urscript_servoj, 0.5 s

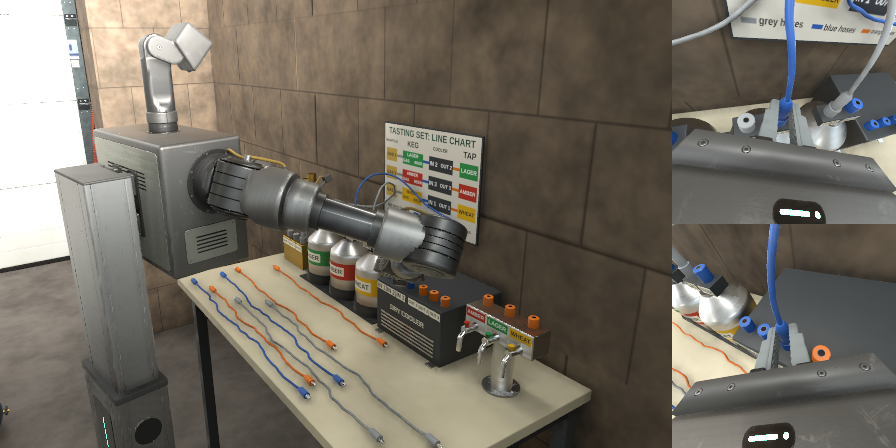R joints 68 57 -106 114 6 -34 79, 586 -244 203, 78 38 -50, 44 -90 0, 15. L joints 79 32 -101 99 -14 -36 98, 675 78 265, 74 -45 -50, -52 -86 0, 15. Torso joints 853. Base. Camera -466 -1131 785, 63 71 -30, 74 -67 -2
servoj([1.1838, 0.9917, -1.8432, 1.9844, 0.1106, -0.5916, 1.3856]) # right
rq_move(219) # right
servoj([1.3860, 0.5587, -1.7679, 1.7335, -0.2416, -0.6317, 1.7135]) # left
rq_move(220) # left
set_torso([0.853])
set_base([0.000, 0.000, 0.0000])

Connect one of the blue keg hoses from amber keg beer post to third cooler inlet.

servoj([1.2125, 1.0031, -1.8352, 2.0137, 0.0318, -0.6070, 1.4327]) # right
rq_move(254) # right
servoj([1.4030, 0.5624, -1.7503, 1.7523, -0.3108, -0.6268, 1.7544]) # left
rq_move(254) # left
set_torso([0.851])
set_base([0.000, 0.000, 0.0007])
